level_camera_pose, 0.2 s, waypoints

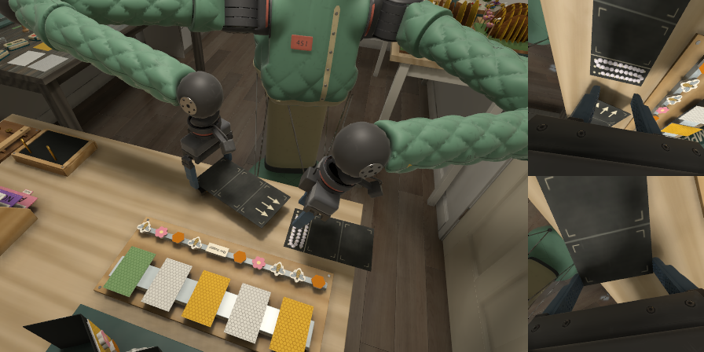R -114 539 521, 0 100 1, -61 1 -80, 107. L 93 519 382, -33 94 10, -29 0 -96, 50. Camera 585, 2 73 68, 100 -3 0
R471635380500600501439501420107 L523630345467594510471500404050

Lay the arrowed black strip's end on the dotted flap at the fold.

R475635371500600500453500412097
